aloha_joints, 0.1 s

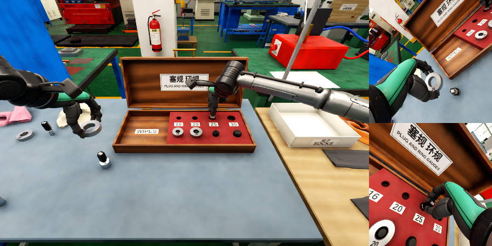R joints 94 32 -91 83 52 -64 60, 657 -109 74, 4 -3 -100, 100 -1 4, 10, tips 15 35 124, 23 58 125, 6 61 125, -10 43 56, -22 42 51. L joints 59 74 -42 123 65 -75 37, 493 271 142, -1 1 -100, -99 12 1, 50, tips 16 -13 124, 24 -78 125, 6 -78 125, -10 -43 56, -22 -42 50. Torso joints 231. Base. Head 0 33. Camera 151 0 449, 75 0 -66, 0 -100 0
[1.033, 1.292, -0.736, 2.140, 1.129, -1.302, 0.647, 0.52, 0.016, -0.013, 0.124, 0.024, -0.078, 0.125, 0.006, -0.078, 0.125, -0.010, -0.043, 0.056, -0.022, -0.042, 0.050, 1.634, 0.562, -1.585, 1.443, 0.913, -1.125, 1.039, 0.10, 0.015, 0.035, 0.124, 0.023, 0.058, 0.125, 0.006, 0.061, 0.125, -0.010, 0.043, 0.056, -0.022, 0.042, 0.051, 0.231, 0.000, 0.000, 0.000, 0.001, 0.576]

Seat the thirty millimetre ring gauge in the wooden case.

[1.034, 1.292, -0.735, 2.141, 1.130, -1.303, 0.647, 0.37, 0.017, -0.036, 0.120, 0.023, -0.067, 0.124, 0.006, -0.066, 0.122, -0.010, -0.044, 0.055, -0.022, -0.042, 0.050, 1.628, 0.560, -1.586, 1.439, 0.907, -1.120, 1.042, 0.00, 0.013, 0.054, 0.117, 0.022, 0.051, 0.123, 0.006, 0.048, 0.119, -0.010, 0.043, 0.056, -0.022, 0.042, 0.051, 0.231, 0.000, 0.000, 0.000, 0.002, 0.576]
